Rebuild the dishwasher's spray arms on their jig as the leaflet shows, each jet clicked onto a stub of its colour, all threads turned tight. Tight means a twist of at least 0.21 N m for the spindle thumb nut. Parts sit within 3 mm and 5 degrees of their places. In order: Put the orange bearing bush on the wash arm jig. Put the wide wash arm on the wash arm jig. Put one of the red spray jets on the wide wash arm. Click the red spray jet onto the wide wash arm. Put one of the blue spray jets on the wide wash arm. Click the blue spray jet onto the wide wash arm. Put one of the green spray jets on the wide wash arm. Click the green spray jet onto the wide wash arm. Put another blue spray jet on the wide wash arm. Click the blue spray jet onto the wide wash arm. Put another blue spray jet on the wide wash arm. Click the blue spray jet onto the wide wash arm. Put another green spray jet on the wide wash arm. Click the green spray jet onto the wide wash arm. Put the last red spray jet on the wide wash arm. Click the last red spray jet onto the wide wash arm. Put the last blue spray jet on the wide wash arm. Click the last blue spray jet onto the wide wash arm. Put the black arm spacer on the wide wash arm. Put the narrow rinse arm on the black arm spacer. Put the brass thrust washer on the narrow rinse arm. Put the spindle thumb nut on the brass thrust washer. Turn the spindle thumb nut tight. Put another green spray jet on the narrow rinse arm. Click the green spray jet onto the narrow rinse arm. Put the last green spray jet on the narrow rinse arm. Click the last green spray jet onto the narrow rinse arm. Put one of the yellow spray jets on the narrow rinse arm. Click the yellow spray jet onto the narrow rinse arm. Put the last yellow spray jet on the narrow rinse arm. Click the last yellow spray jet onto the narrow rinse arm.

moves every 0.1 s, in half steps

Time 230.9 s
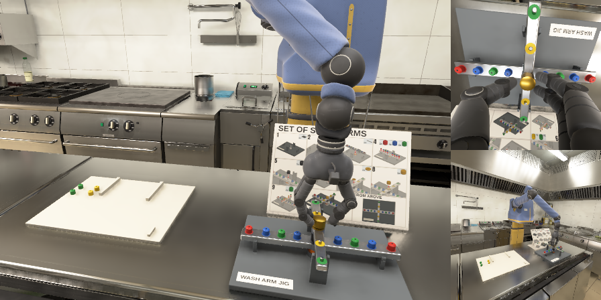C521 R562609421500600500400500508033t500471676i515527678m485527678e509456493

R501496504500392500500
R503496504500394500500
R501496504500398500500
R500496502500412500500
R503498504500450500500e515500495
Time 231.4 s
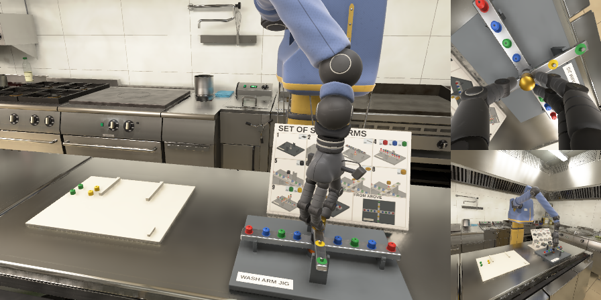C521 R562609422500600500431500427033t500471676i515527678m485527678e520445492

R500496502500484500500
hold
hold
Rt500504500i500495500m500495500
R502498502500502500500e489520498
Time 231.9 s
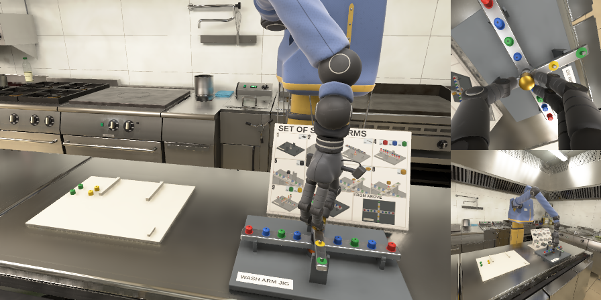C521 R561608422500600500433500426029t500473676i515525678m485525678e519445492

R502498502500506500500t500504500i500495500m500495500e486522498
R500498502500510500500t500504500i500495500m500495500
R502496502500516500500t500499500i500495500m500495500
R504498501500524500500t500501500i500499500m500499500
R504498501498542500500t500504499i500498499m500498499
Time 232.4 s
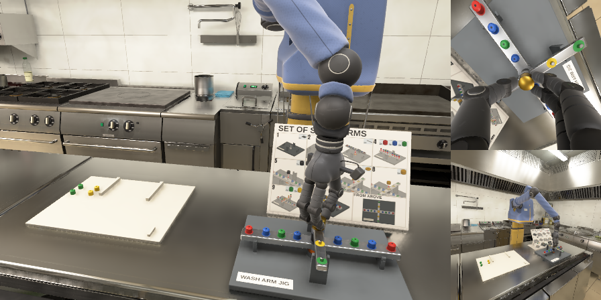C521 R561609422500600500422500438024t500474677i515521679m485521679e516448493

R504498501500562502500t500508498i500496498m500496498
R502498502500582502500t500509497i500494498m500492497
R502498502500596500500
R502498502498604500500t500509497i500494498
R502496502500606500500
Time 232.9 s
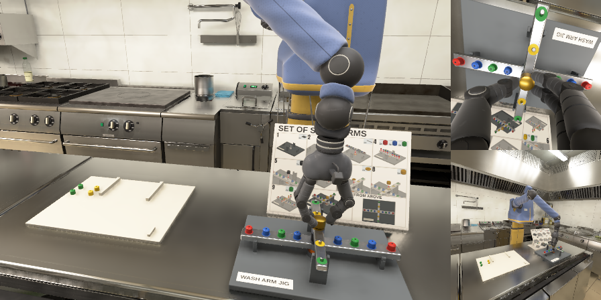C521 R561609421500600500401500516022t500476676i515520678m485521678e507457493

R502496502500606500500
R502498502500606500500e482546499
R502498502500604502500
R502498502500604502500
R502498502498606500500
